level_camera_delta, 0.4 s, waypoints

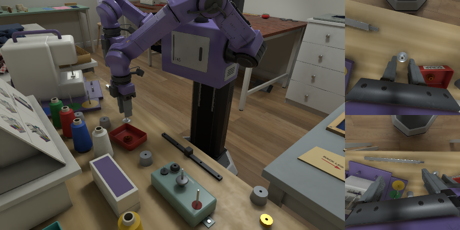R -232 334 915, 0 100 0, 77 0 -64, 94. L -176 452 743, 0 100 0, 64 0 -77, 30. Base. Camera 498, 0 53 85, 100 -1 0

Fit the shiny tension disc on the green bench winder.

R500500500 L500527500 B500500500
